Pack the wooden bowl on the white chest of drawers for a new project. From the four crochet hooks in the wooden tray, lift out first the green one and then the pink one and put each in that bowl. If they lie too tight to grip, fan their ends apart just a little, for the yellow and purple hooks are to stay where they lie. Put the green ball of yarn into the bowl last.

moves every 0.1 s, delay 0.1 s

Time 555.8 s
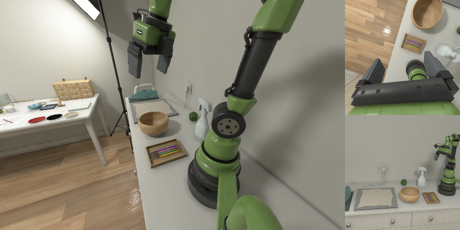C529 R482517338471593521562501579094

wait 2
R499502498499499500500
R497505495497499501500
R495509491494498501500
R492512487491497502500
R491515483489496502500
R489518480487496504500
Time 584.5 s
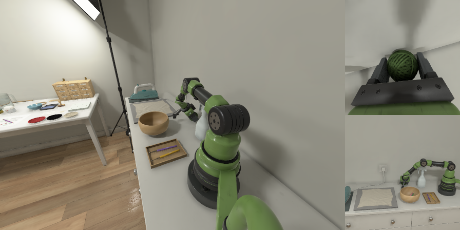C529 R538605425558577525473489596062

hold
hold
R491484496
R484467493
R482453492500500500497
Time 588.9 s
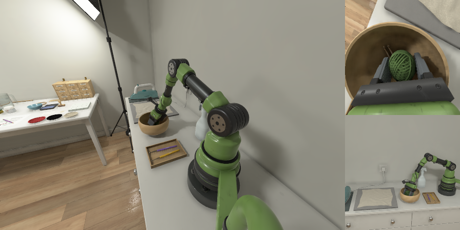C529 R470600401456586525550500587054

R500500500
hold
R500500500500500500522
hold
hold
hold
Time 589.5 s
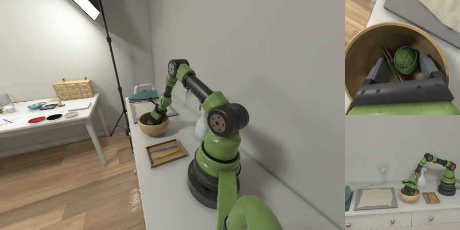C529 R470600401456586525550500587076

R500498499
R503486497
R507472495
R511461494500500500503
R513458493500500500511
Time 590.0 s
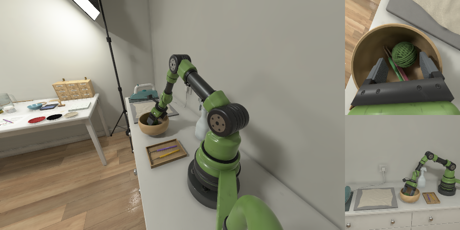C529 R472592400456586526550500587079

R516454491
R519451489499500500507
R521449487
R521452488
R515467491
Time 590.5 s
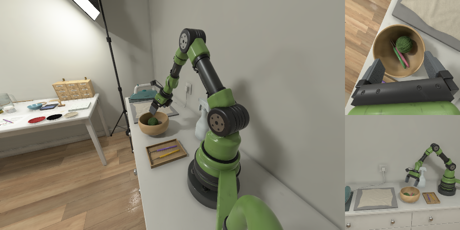C529 R480570395456586525550500587094

hold
hold
hold
R500500500
hold
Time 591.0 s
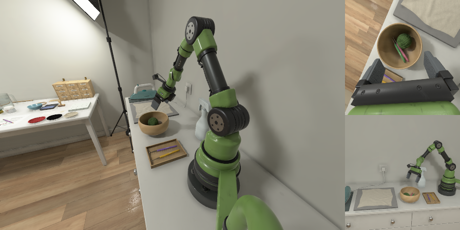C529 R482566394456586525550500587094

hold
hold
hold
hold
hold
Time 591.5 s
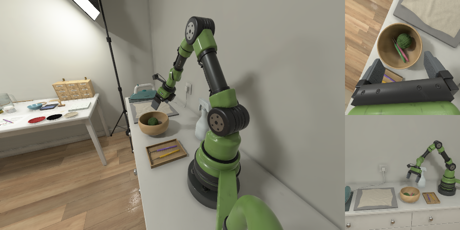C529 R482566394456586525550500587094

done
